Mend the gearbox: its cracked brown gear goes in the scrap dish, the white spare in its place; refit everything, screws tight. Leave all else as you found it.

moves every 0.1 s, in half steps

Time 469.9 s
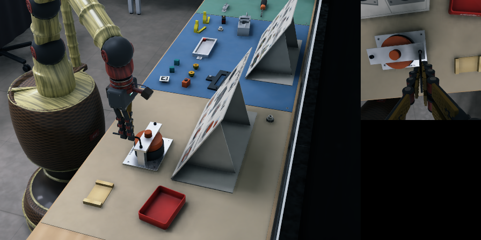C537 R454702507501600500469500405004e394600589

R493502486500448500500
R493502486499448502500
R495500485499446502500
R497500486499446502500
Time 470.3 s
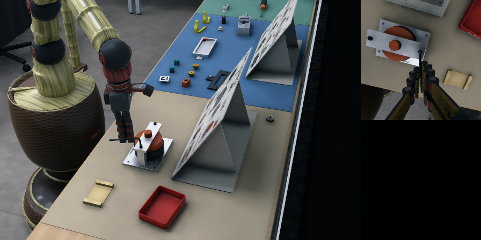C537 R453702504502600500505500400004e394601586

R500500486499446502500
R500500486499446502500
R501500487499450502500
R500500493499468502500
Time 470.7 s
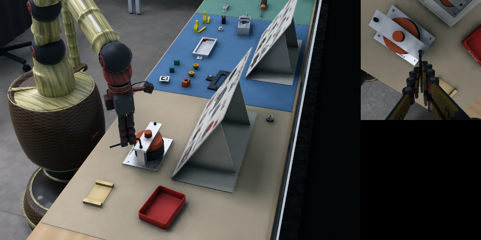C537 R454702501501600501539500408004e395603584

R498500499499486502500
hold
hold
R496494502
R496488502
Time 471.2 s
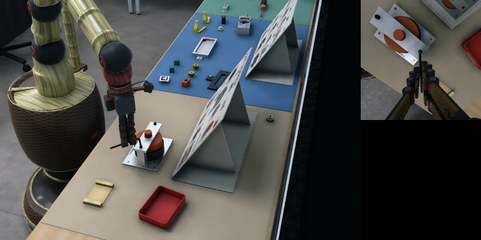C537 R454702500501600500541500409004e395603584

R498488503
R500492504499506502500
R496496517499540502500
R495496530500578500500
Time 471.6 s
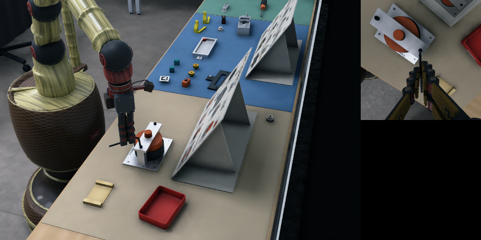C537 R453701501500600500532500405004e395602585

R497494538500600500500
R501494539500604500500
R509496534500604500500
R514498530500598500500
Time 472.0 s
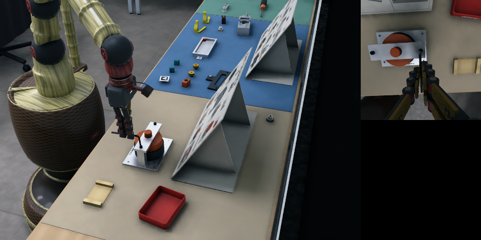C537 R453701508500600500470500405004e394599590

R513500520502564501500
R507502512
R501506503500504500500
R497506501498496499500
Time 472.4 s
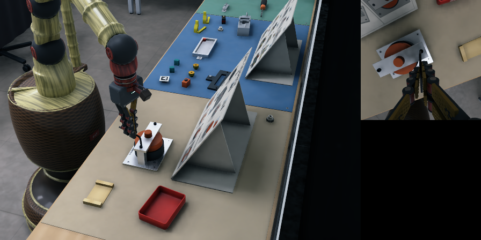C537 R456701511500600500437500422004e394599590

R495504497500480500500
R491504492502460501500
R490504486502450501500
R490504486500446500500
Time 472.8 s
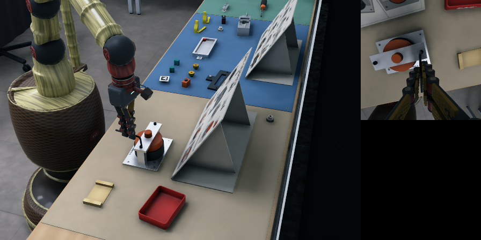C537 R455702509501600500456501410004e394600589

R493504486499446502500
R494502487499446502500
R495502485499446502500
R495502485500446500500
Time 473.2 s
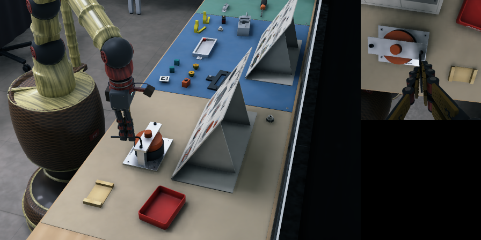C537 R454702506501600500492500400004e394601587

R498502484500448500500
R500502486499448502500
R503502485499446502500
R501502487499450502500
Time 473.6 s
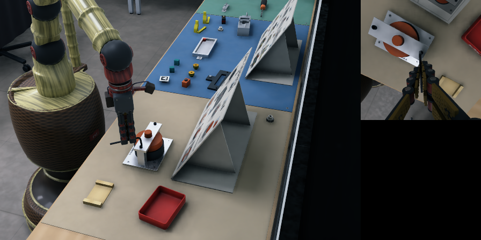C537 R454702502501600501528500404004e395602585

R501502491499468502500
R499502497499486502500
Re507494493
R498502503
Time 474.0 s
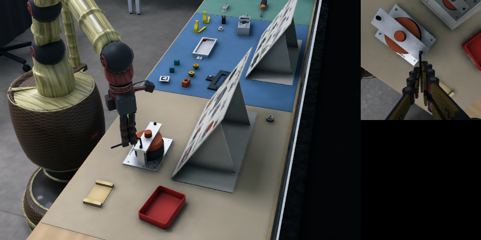C537 R454702501501600501542500409004e396603583

hold
R498500503
R498494503
R498490503
R498488503
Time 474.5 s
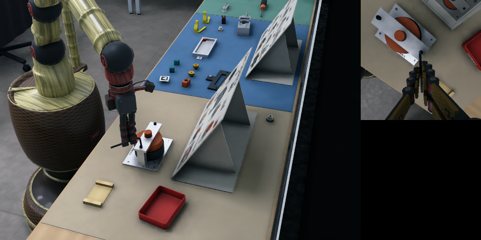C537 R454701501500600501542501409004e396603584

R498490506498506499500
R497494515500542500500
R494498527500580500500
R497498534499600502500
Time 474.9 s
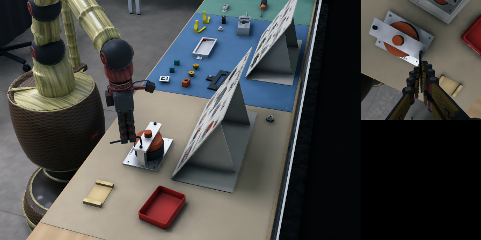C537 R454701503501600501515500401004e395601586

R502494534499604502500
R510494533500604500500
R512498529500598500500
R507500519502564501500
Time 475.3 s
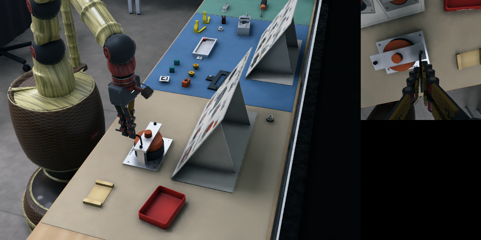C537 R455701510500600499446500416004e394599590

R500502507
R497504501
R496506500500496500500
R493504496498480499500
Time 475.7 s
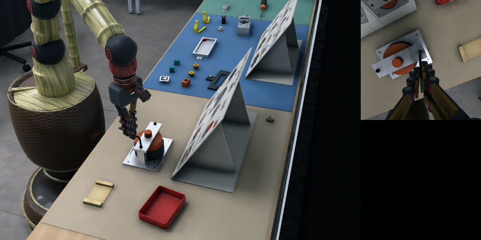C537 R455702510500600500437500422004e395599590

R492502490498462499500
R492500487500450500500
R493500486500446500500
R494500484500446500500
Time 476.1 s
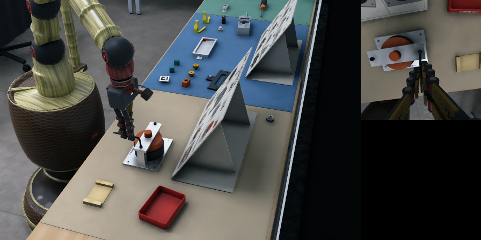C537 R454702508501600500460501408004e394600588

R495500485498448499500
R498496484497448501500
R498496484497448501500
R500496486498448499500
